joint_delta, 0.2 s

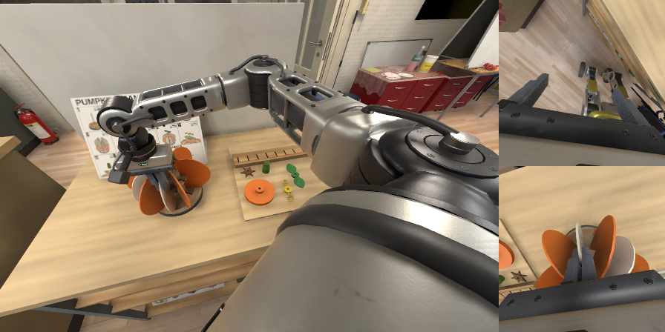R joints 89 31 -96 93 -91 84 -83, 465 -111 144, 0 0 -100, 57 82 0, 3. L joints 111 71 -82 135 -65 105 -113, 280 249 302, 0 0 -100, 0 -100 0, 110. Torso joints 453. Base. Head -48 45. Camera 94 -60 508, 47 -52 -71, -74 -67 0

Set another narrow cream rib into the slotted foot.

R500499499499502501500497 B500500500
